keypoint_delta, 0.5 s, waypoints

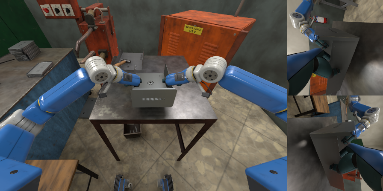R 135 372 442, -1 77 64, -100 0 -1, 0, tips 16 41 124, 22 51 126, 4 52 125. L -53 373 440, 0 77 64, -100 0 0, 0, tips 15 -42 123, 21 -53 125, 4 -53 125. Base. Head 0 46. Camera 1222, 0 72 69, 100 0 0

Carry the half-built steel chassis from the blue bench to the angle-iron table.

R504538514500498500500498501t502532484i496474486m501487492 L503538514500499500500499500t505471484i499522489m501513493 B500500500
